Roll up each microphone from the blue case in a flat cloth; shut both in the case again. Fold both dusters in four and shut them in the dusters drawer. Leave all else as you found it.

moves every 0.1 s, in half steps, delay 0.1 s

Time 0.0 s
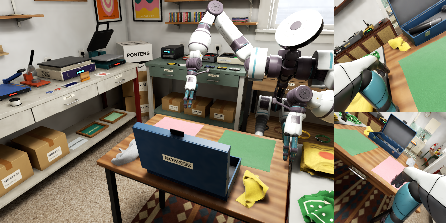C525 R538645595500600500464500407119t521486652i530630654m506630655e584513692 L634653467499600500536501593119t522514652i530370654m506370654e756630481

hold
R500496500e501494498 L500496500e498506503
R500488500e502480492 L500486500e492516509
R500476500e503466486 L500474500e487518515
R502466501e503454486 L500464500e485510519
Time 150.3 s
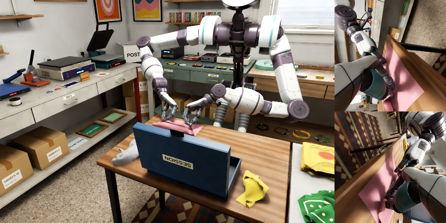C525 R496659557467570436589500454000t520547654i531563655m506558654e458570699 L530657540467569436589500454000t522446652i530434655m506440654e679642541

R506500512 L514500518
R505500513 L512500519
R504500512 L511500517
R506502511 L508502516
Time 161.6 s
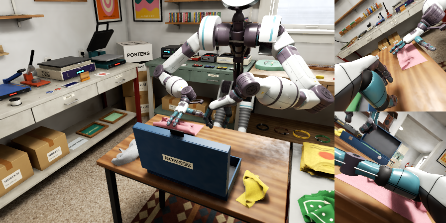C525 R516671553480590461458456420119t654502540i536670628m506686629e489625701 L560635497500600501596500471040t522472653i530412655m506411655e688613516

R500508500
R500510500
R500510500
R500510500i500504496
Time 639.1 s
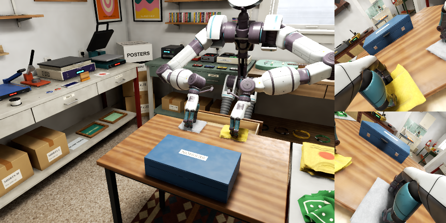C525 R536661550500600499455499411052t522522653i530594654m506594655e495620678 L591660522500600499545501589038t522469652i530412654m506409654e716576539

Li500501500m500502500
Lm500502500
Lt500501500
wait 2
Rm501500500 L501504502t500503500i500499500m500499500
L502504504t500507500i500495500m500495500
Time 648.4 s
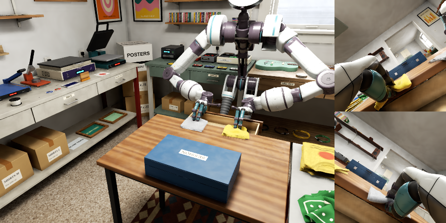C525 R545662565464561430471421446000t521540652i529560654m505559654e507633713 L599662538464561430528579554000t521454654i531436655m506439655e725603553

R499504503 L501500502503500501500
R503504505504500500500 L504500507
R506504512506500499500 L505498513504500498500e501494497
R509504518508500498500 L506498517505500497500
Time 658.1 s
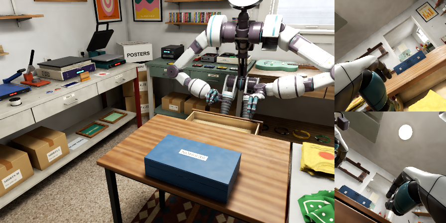C525 R575659622456523413490403480004t522547653i530572655m506570655e516632741 L624652559467569436532572562070t522487653i530397654m505397654e747593560

R507580510473502514500t500500501i500498500m500501500e542548467 L522496500488500504500
R504590498475500513500m500501500e549552459 L522494500489500506500
R501592493477500512500t500497501 L522494500490500507500
R497584486479502511500t500499500e556548460 L522494500489500506500
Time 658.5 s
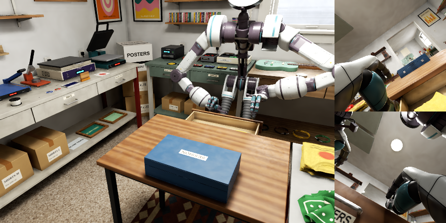C525 R577672625455502411499400499003t521547653i530570655m506570654e524641735 L629651559465563431529578556070t522487653i530397654m505397654e750593562

R495572482482502509500e563544474 L518496500491500505500
R493550481489502506500e549532486 L513496500495500503500
R494530488495502503500 L507498501496500502500
R495514494
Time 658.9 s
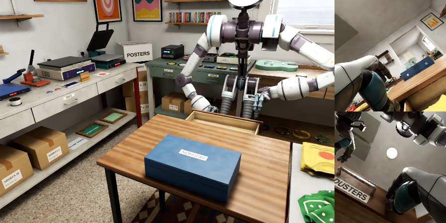C525 R576686622455486412506401512004t521546653i530570655m506570654e535650729 L633650559463558428527582551070t522487653i530397654m505397654e753592564

L500500500
hold
hold
R499500494
R497500490501500502500
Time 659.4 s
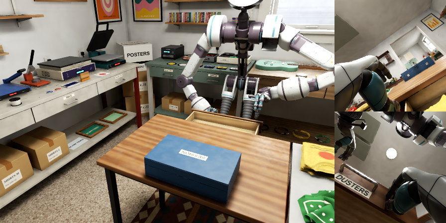C525 R575688621454486412506401513004t521546653i530570655m506570654e536651728 L633649559462557427527582551070t522487653i530397654m505397654e753592564

R494500485
R492500484
R489500479
R488500477t501499500
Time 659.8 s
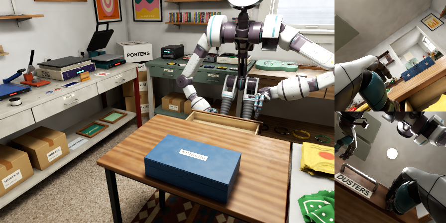C525 R575688619455486412507401512004t520546653i530570655m506570654e536651727 L633649559463557427527582551070t522487653i530397654m505397654e753592564

R484498470
R483498466t502499500
R478500457
R474500450
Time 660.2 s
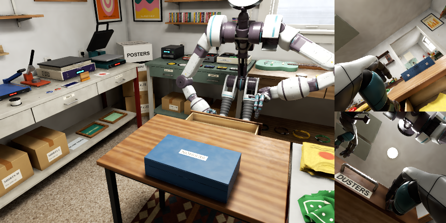C525 R572688614454486412507401512004t521546653i530570655m506570654e535651725 L633649559463557427527582551070t522487653i530397654m505397654e753592564

R470500441
R468498438
R465498432
R464500431
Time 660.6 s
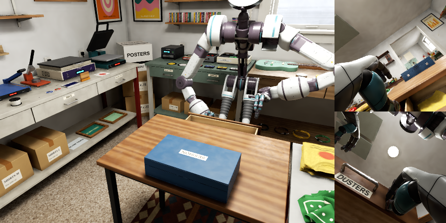C525 R567688604455486412507401513004t521546653i530570655m506570654e535652719 L633649559463557427527582551070t522487653i530397654m505397654e753592564

R463500429t502498501
R464500431
R463498433502500499500
R465500437
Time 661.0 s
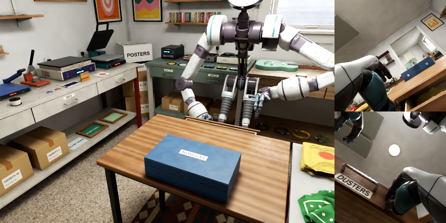C525 R560688591455485412507401513004t521546653i530570655m506570654e534653710 L633649559463557427527582551070t522487653i530397654m505397654e753592564

R468500438t501498501
R470500441
R472500445
R474500450
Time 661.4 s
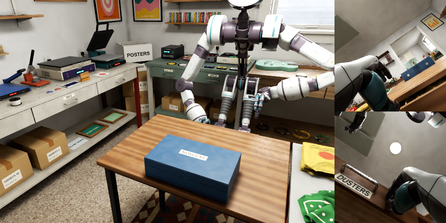C525 R553688579455486412507401512004t522546653i530570655m506570654e534653702 L633649559463557427527582551070t522487653i530397654m505397654e753592564

R479500455t500498501
R480500461
R482500464t500498500
R483500471
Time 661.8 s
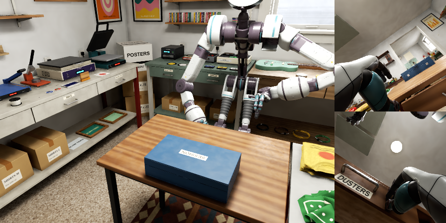C525 R549688570455486412507401512004t522546654i530570655m506570654e534654696 L633649559463557427527582551070t522487653i530397654m505397654e753592564

R487500475
R489500479
R491500482t500497501
R494500488
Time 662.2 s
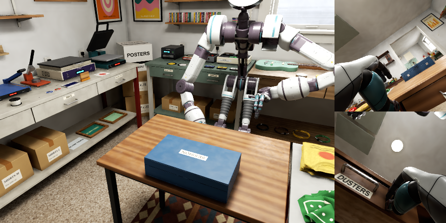C525 R546688565455486412507401512004t522546653i530570655m506570654e534654692 L633649559463557427527582551070t522487653i530397654m505397654e753592564

R496500493
Rt500498500
hold
Rt499498500
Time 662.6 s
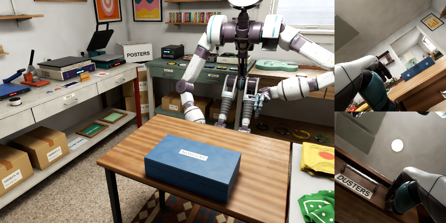C525 R545688563455486412507401512005t522545653i530570655m506570654e534654691 L633649559463557427527582551070t522487653i530397654m505397654e753592564

hold
R499502498
R495502496499500498500
R494502492
R493500490t499498501
R494500489
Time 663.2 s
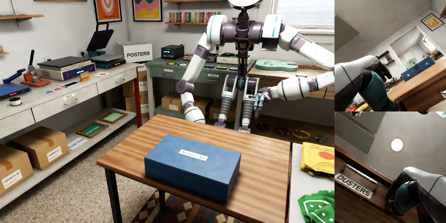C525 R545688562455486412506401512004t522546653i530570655m506570654e534654690 L633649559463557427527582551070t522487653i530397654m505397654e753592564

R494500489t499498501
R494500489
R493500490
R494500489
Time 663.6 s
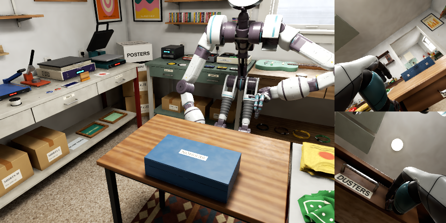C525 R544688561455486412506401512004t522546653i530570655m506570654e535654689 L633649559463557427527582551070t522487653i530397654m505397654e753592564

R494500489
R500500500
hold
hold
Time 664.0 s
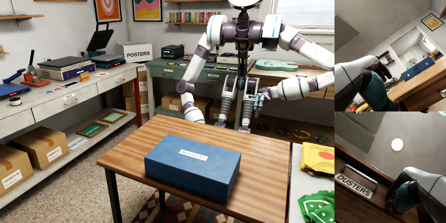C525 R544688560455486412506401512005t521545654i530570655m506570654e535654689 L633649559462557427527582551070t522487653i530397654m505397654e753592564

Rt501500500
Rt501500500
hold
R500498500t501499500i500501500m500502500
R503498505t501495500i500505500m500505500
R507498514t500490499i500508500m500508500
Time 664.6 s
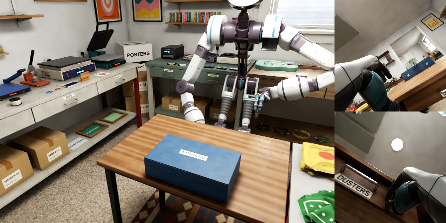C525 R544688560455486412506401512006t521544654i530571655m506571654e535654689 L633649559463557427527582551070t522487653i530397654m505397654e753592564

R516500530t500489499i500510500m500510500
R521500545t500490500i500511500m500511500
R526500559502500499500t500490500i500511500m500511500
R529498566t500490500i500511500m500511500
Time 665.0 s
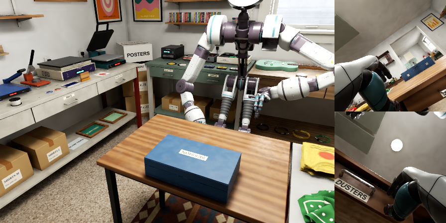C525 R547688567455487412506401512031t521532653i530584655m506584654e534654693 L633649559462557427527582551070t522487653i530397654m505397654e753592564

R527494569504500498500t500489500i500511500m500510500
R522488569506500499500t500489500i500511500m500510500
R513480570509500495500t500489500i500511500m500511500
R507474571511500494500i500507500
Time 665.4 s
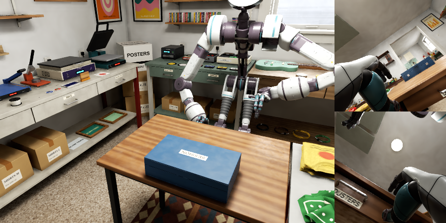C525 R552686581454491412504400508059t521519653i530598655m506598654e531652705 L633649559462557427527582551070t522487653i530397654m505397654e753592564

R504470572512500494500m500504500
R503470571514500493500
R504474563512498494500
R503476555511498494500
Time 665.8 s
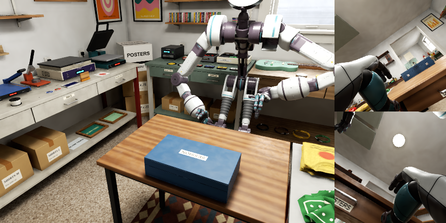C525 R553681595454503411499400498070t521513653i530603655m506603654e524646721 L633649559462557427527582551070t522487653i530397654m505397654e753592564

R502482539507500496500
R501490524
R499496512500500500500
R500498504500500500500
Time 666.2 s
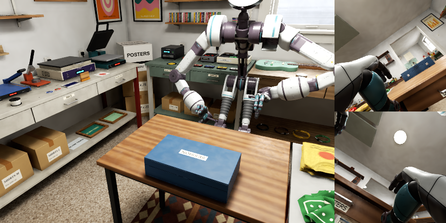C525 R553678602454508412496400493070t521513653i530603655m506603654e520641729 L633649559462557427527582551070t522487653i530397654m505397654e753592564

R500500500
hold
hold
hold
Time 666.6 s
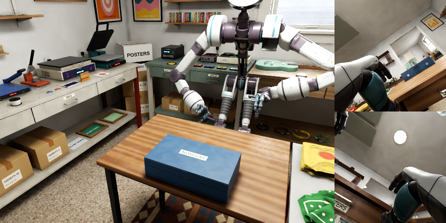C525 R553678603454508412496400493070t521513653i530603655m506603654e520640730 L633649559463557427527582551070t522487653i530397654m505397654e753592564

hold
hold
hold
hold
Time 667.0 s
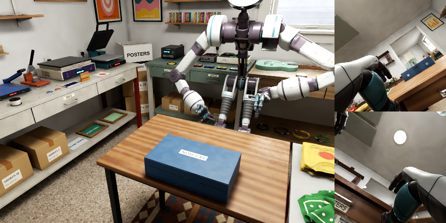C525 R553678603454508412496400493070t521513653i530603655m506603654e520640730 L633649559463557427527582551070t522487653i530397654m505397654e753592564

hold
hold
